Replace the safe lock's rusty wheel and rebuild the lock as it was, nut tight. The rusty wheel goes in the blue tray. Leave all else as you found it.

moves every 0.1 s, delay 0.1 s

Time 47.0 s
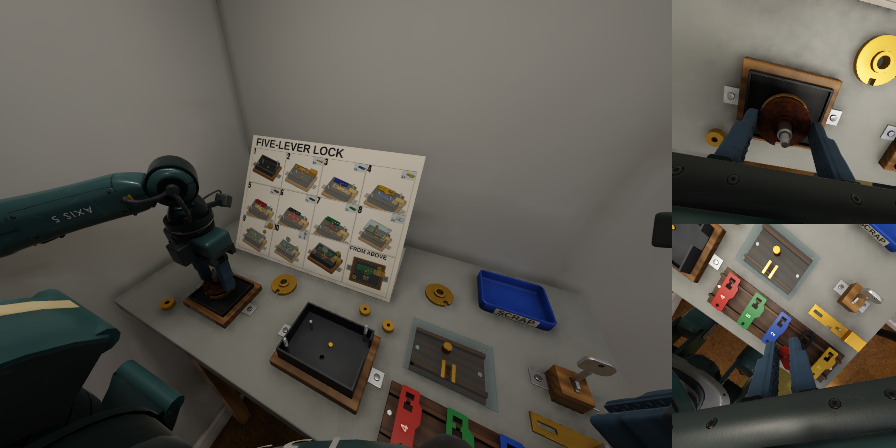C534 R553562266492598518592500540013e624521223 L438591328501600499590498456056e375544287 E524534

L500500500500500500490
L500500500500500500490
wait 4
L500491500
L500481500
L500475501
L502474500
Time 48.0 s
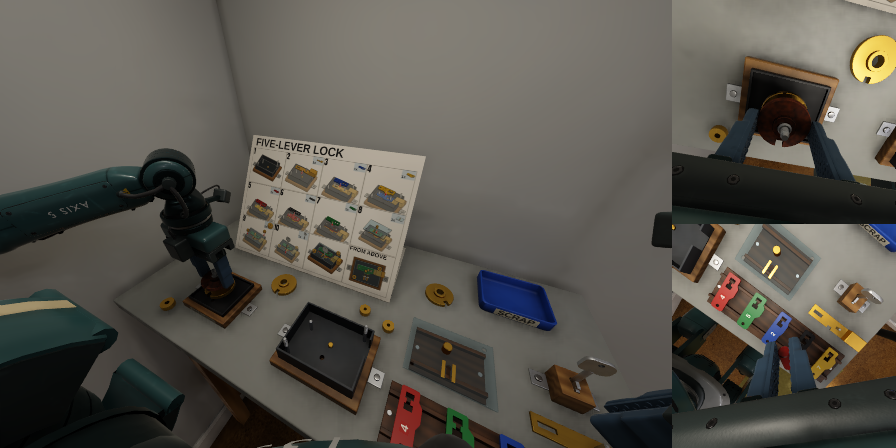C534 R553562266492598518592500540013e624521223 L438587328501600499590498456055e375544288 E524534

L514477499
L529481499
L542489498
L550497497e529492542
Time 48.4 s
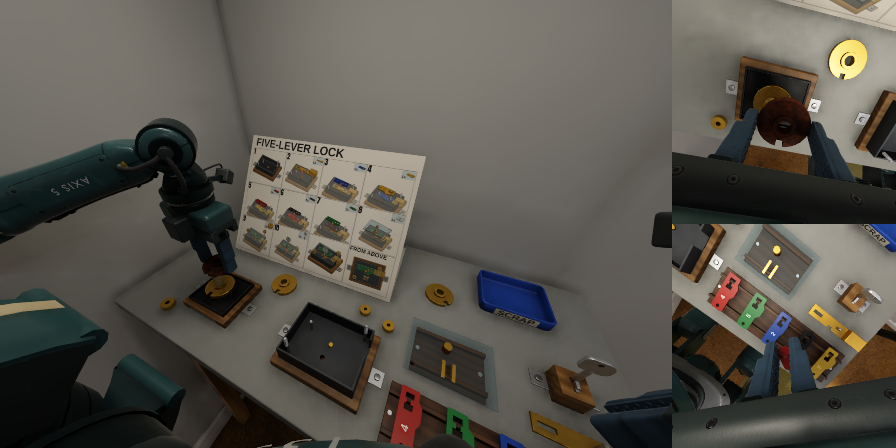C534 R553562266492598518592499540013e624521223 L444577328501600499590498456055e379543296 E524534

L553500497e535490543
L553499497501500500500
L553500496
L553500496
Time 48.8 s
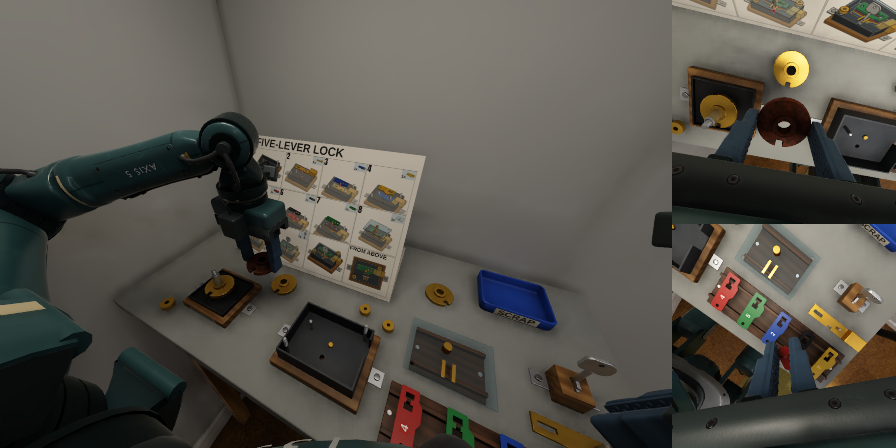C534 R553562266493598518592499540013e624521223 L467576326500600499590499456055e394539314 E524534

L553500497
L553500497e550492526
L553500497e550491521
L553499497
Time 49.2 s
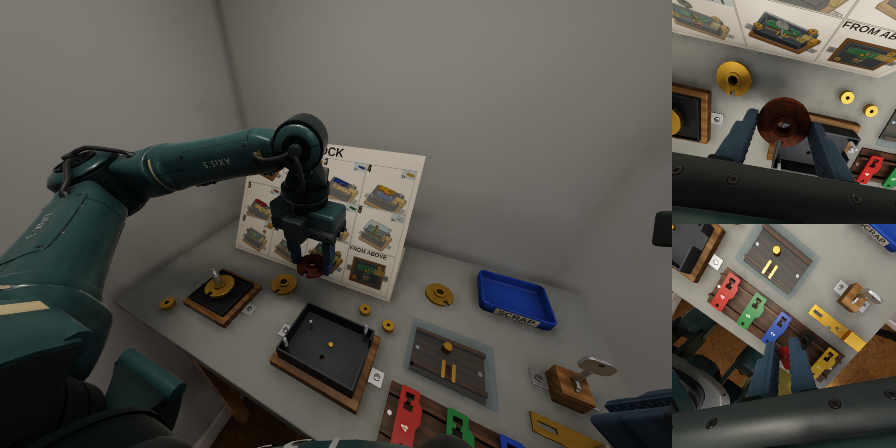C534 R553562266493598518592499540013e624521223 L490576325500600499590499456055e416536328 E524534

L553499496
L554499496
L554500497
L553500497
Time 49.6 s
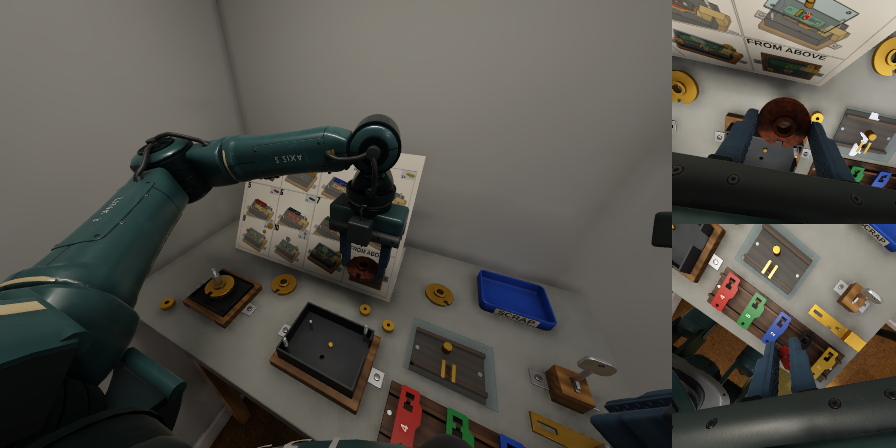C534 R553562266493598518592499540013e624521223 L513576323500600499590500456055e439534334 E524534

L552499497
L553499497
L553499497
L553500497500501499500
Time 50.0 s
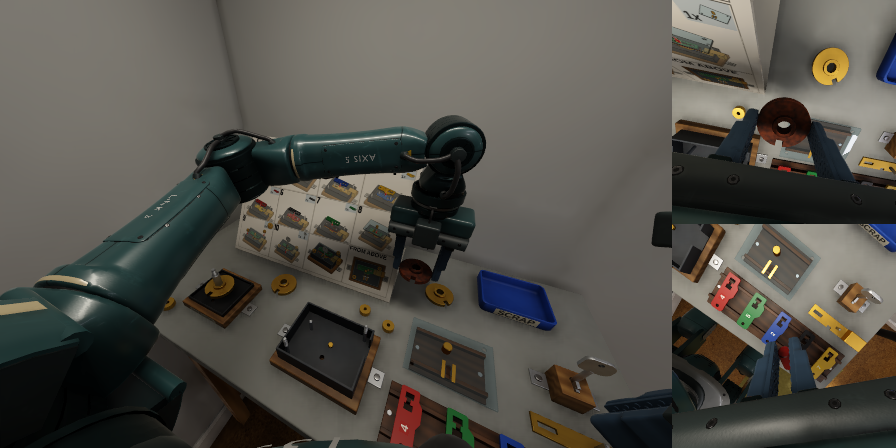C534 R553562266493598518592499540013e624521223 L536577321500600499590500456055e462533332 E524534

L553502497
L552504497500500499500
L551509497
L548514498
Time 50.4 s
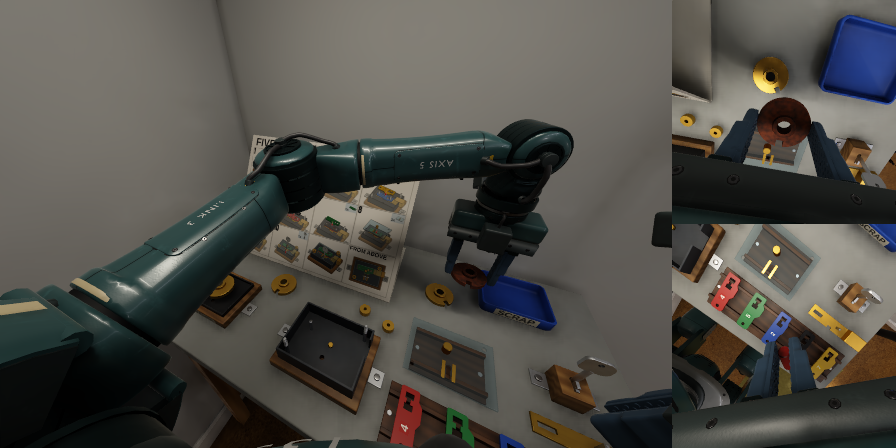C534 R553562266493598518592499540013e623521223 L559578319500600499590499456055e484533324 E524534

L537514499
L525512500
L512507501
hold
